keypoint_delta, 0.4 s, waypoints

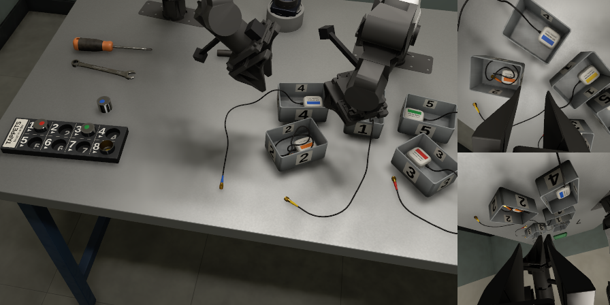R 65 699 750, 73 66 -18, 32 -9 94, 40. L 214 735 726, -13 98 14, 93 7 36, 40. Camera 851, -1 78 63, 100 1 0

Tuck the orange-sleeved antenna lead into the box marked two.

R498497505500501501500501501 L508495510499501499499500499
